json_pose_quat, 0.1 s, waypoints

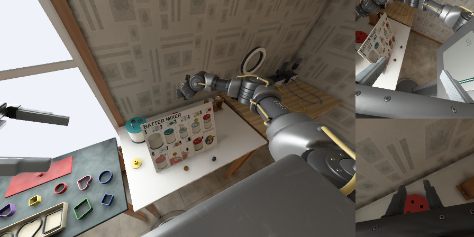R 750 -349 212, 70 -19 -69, -25 -97 2, 36. L 329 120 550, -11 -82 -56, -98 -2 21, 110. Base. Camera 123 -32 741, 62 -27 -74, -41 -91 0
{"right": {"position": [0.750, -0.349, 0.212], "rotation": [0.059, 0.912, -0.109, 0.391], "gripper": 0.036}, "left": {"position": [0.329, 0.120, 0.550], "rotation": [0.390, 0.662, -0.583, 0.263], "gripper": 0.110}, "base": [0.000, 0.000, 0.000]}

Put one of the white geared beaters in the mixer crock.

{"right": {"position": [0.742, -0.421, 0.211], "rotation": [0.067, 0.907, -0.119, 0.399]}, "left": {"position": [0.330, 0.120, 0.549]}}
